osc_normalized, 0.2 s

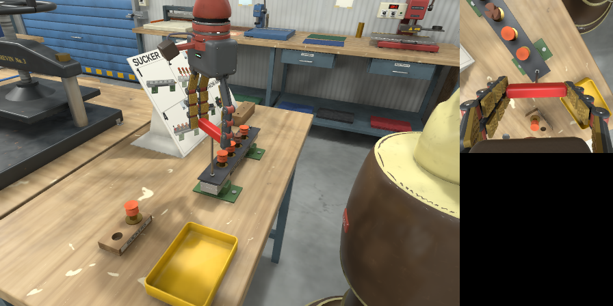R 521 61 183, 2 -2 -100, -75 66 -2, 89. Camera 368 554 445, 19 -83 -53, -97 -24 2

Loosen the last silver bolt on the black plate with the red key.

[0.003, 0.002, -0.026, 0.000, 0.000, 0.000, -0.15]
